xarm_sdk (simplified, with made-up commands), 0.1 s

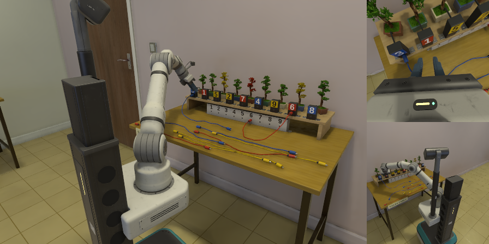R 667 433 178, 57 -10 -82, -17 -99 1, 26. Base. Camera -370 -766 568, 57 74 -36, 78 -63 -4
arm.set_servo_cartesian([666.8, 433.4, 178.2, 179.6, -35.1, -9.6])
arm.set_gripper_position(203)
base.move(0.0, 0.0, 0.0)

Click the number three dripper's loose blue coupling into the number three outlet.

arm.set_servo_cartesian([662.6, 387.4, 177.9, 179.6, -35.1, -20.1])
base.move(0.1, 0.0, 0.0)
